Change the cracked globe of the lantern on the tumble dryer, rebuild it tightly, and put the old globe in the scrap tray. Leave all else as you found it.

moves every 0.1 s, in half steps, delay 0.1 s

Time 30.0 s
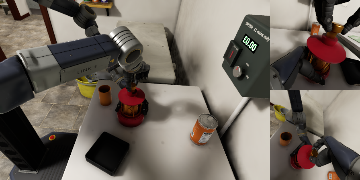C541 R503593363500600499515501599023t517527624i524565625m506566625r490541557l478541551e445542287 L503630364493564424400500509096t515514622i521396624m504392624r488394622l472398603e440566464

R502500501500390500500
R502500501500396500500
R502500501500406500500t496516495e540460628
R499500502500418500500
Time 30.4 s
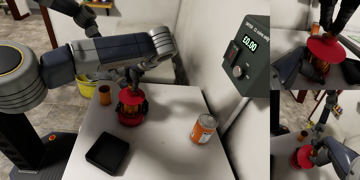C541 R503593363500600500442500582023t517528624i524565625m506566625r490543556l478541551e456537311 L503630364493564424400500509096t515514622i521396624m504391624r488394622l472398603e440566464

R499498502501448498500
R499498502501480498500
R499498502
R499498502500498500500
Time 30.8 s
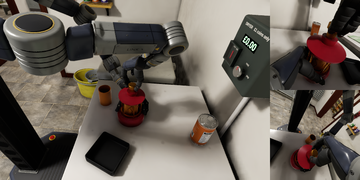C541 R503593363500600500420500560023t516528624i524565625m506566625r490543556l478541551e457535320 L503630364493564424400500509096t515514622i521396624m504392624r488394622l472398603e440566464

hold
hold
R498498503501502498500t498513496i499493498m500492497
R498498503501510498500t499505499i500497499m500497499
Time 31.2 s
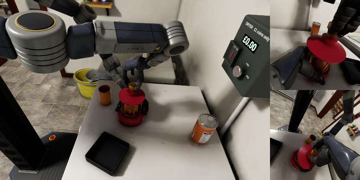C541 R503593363500600500419500559023t516528624i524565625m506566625r490543556l478541551e457534322 L503630364493564424400500509096t515514622i521396624m504391624r488394622l472398603e440566464

R499500502501538498500t500499500i500501500m500501500
R499500502501568498500t500498500i500502500m500502500e484522404
R499498502503588500500t500497500i499503500m500503500
R497498500502602501500t499496500i499504500m500504500e457522383
